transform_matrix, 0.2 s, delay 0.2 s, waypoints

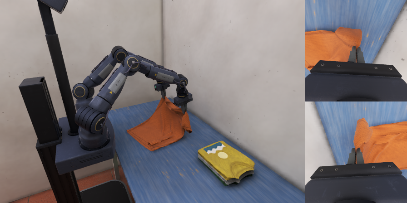R 638 -123 179, 18 3 -98, -98 -2 -18, 3. L 634 160 180, 16 -3 -99, 98 14 16, 2. Base. Camera 45 -986 731, 36 84 -42, 91 -41 -4
right matrix: 0.028 -0.983 0.182 0.638 -0.999 -0.023 0.028 -0.123 -0.023 -0.183 -0.983 0.179; gripper: 0.003
left matrix: -0.130 0.978 0.164 0.634 0.990 0.137 -0.030 0.160 -0.052 0.159 -0.986 0.180; gripper: 0.002
base: 0.000 0.000 0.000

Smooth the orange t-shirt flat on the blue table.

right matrix: 0.028 -0.984 0.179 0.589 -1.000 -0.026 0.014 -0.124 -0.010 -0.179 -0.984 0.249; gripper: 0.000
left matrix: -0.056 0.982 0.181 0.588 0.996 0.067 -0.055 0.159 -0.066 0.178 -0.982 0.249; gripper: 0.000
